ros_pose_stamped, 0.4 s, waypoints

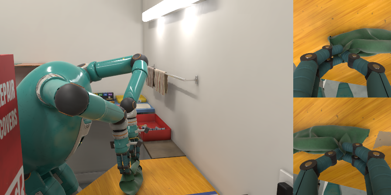R 351 -247 785, 14 7 -99, -14 -99 -9, 0, tips 0 -6 143, 12 8 145, -12 6 145. L 373 -101 783, 12 -11 -99, -16 -98 8, 0, tips 0 7 143, 12 -7 145, -12 -5 144. Base. Camera 450 -1302 1276, -2 98 -18, 100 2 0
right_pose: {position: {x: 0.3506, y: -0.2473, z: 0.7848}, orientation: {x: -0.994, y: 0.073, z: -0.068, w: 0.039}}
right_gripper: {position: 0.0000}
right_thumb: {thumb_x: 0.0000, thumb_y: -0.0064, thumb_z: 0.1434}
right_index: {index_x: 0.0115, index_y: 0.0077, index_z: 0.1449}
right_middle: {middle_x: -0.0115, middle_y: 0.0063, middle_z: 0.1448}
left_pose: {position: {x: 0.3725, y: -0.1006, z: 0.7833}, orientation: {x: 0.994, y: -0.079, z: 0.065, w: 0.048}}
left_gripper: {position: 0.0000}
left_thumb: {thumb_x: 0.0000, thumb_y: 0.0067, thumb_z: 0.1431}
left_index: {index_x: 0.0115, index_y: -0.0066, index_z: 0.1447}
left_middle: {middle_x: -0.0115, middle_y: -0.0054, middle_z: 0.1442}
base: {forward: 0.0000, left: 0.0000, turn_left: 0.000}

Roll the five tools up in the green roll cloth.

right_pose: {position: {x: 0.3411, y: -0.2461, z: 0.7780}, orientation: {x: -0.995, y: 0.070, z: -0.055, w: 0.049}}
right_thumb: {thumb_x: 0.0000, thumb_y: 0.0075, thumb_z: 0.1362}
right_index: {index_x: 0.0115, index_y: -0.0026, index_z: 0.1404}
right_middle: {middle_x: -0.0115, middle_y: -0.0042, middle_z: 0.1401}
left_pose: {position: {x: 0.3644, y: -0.0998, z: 0.7761}, orientation: {x: 0.994, y: -0.078, z: 0.053, w: 0.054}}
left_thumb: {thumb_x: 0.0000, thumb_y: -0.0062, thumb_z: 0.1364}
left_index: {index_x: 0.0115, index_y: 0.0043, index_z: 0.1399}
left_middle: {middle_x: -0.0115, middle_y: 0.0033, middle_z: 0.1406}
base: {forward: -0.0001, left: 0.0001, turn_left: 0.000}
